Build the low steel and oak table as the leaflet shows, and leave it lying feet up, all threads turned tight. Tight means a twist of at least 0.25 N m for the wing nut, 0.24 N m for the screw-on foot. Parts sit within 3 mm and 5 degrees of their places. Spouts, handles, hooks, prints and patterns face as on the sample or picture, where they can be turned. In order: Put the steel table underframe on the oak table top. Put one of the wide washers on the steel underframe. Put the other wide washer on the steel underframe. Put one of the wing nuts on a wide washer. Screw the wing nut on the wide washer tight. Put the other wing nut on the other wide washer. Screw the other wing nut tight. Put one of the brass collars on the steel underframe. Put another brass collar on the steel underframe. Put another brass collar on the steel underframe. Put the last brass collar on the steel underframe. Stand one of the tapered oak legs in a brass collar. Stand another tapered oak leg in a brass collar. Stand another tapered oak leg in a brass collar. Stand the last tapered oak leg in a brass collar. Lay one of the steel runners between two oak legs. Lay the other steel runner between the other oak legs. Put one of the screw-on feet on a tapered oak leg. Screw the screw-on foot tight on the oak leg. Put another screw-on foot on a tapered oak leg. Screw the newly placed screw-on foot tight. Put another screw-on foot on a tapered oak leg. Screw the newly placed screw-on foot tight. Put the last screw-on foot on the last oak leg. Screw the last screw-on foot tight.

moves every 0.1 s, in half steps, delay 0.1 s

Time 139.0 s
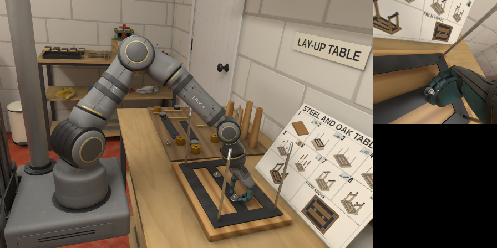C524 R551630424488595528562529427015t512525604i520552605m505553605e471539441

R497496495497654500500t501504499
R495498496497654500500t502502499i500501500m500499500
R494498498497654500500t502501500m499500500e541580535
R496498499499648502500t503501500i500502501
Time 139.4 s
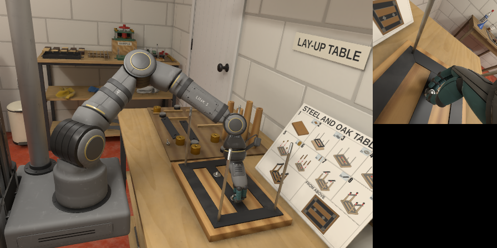C524 R551630423513595527488528405014t510526604i520551604m506553605e474552451

R496500499499608502500t503501500
R497500500500564503500m500499500
Rt503500500
hold
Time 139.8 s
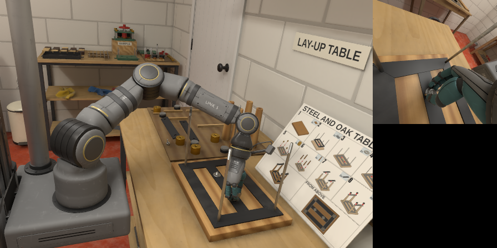C524 R551630423525596515439528426016t511526604i520553605m505555605e479557452

hold
Rt502500500
R501500498500492500500
R504488498500450500500t501500500m500499500
